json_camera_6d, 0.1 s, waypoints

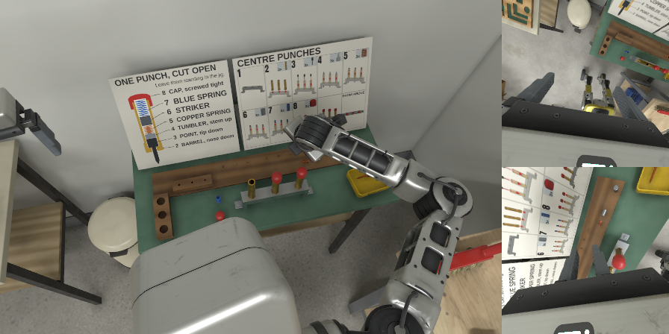R 133 -64 962, 1 4 100, 66 75 -4, 26. L -365 -15 554, 0 46 89, 95 -28 14, 110. Base. Camera 1024, 0 -46 -89
{"right": {"position": [0.133, -0.064, 0.962], "rotation": [0.747, -0.665, 0.020, 0.665, 0.746, -0.037], "gripper": 0.026}, "left": {"position": [-0.365, -0.015, 0.554], "rotation": [-0.312, -0.842, 0.439, 0.950, -0.278, 0.142], "gripper": 0.110}, "base": [0.000, 0.000, 0.000]}

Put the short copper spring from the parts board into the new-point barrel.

{"right": {"position": [0.153, -0.081, 0.971], "rotation": [0.813, -0.575, 0.093, 0.582, 0.801, -0.139], "gripper": 0.026}, "left": {"position": [-0.365, -0.016, 0.555], "rotation": [-0.312, -0.842, 0.440, 0.950, -0.278, 0.142], "gripper": 0.110}, "base": [0.000, 0.000, 0.000]}
